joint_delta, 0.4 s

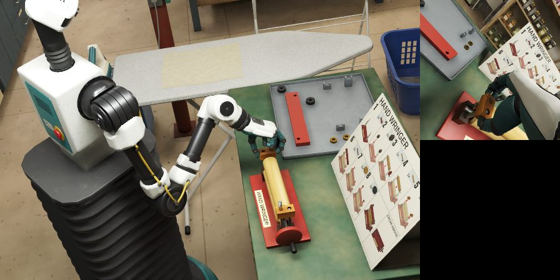R joints 1 11 127 -20 -98 27, 377 -357 134, -4 -19 -98, 81 -58 8, 45, tips 15 13 125, 24 73 125, 6 73 125, -10 43 56, -22 42 51. Torso joints 445. Base. Camera -482 -1218 1291, 45 60 -66, 71 -69 -14

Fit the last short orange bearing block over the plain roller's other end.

R500500500500500500513t500492500i500510500m500510500r500499502l501499502 B500500500
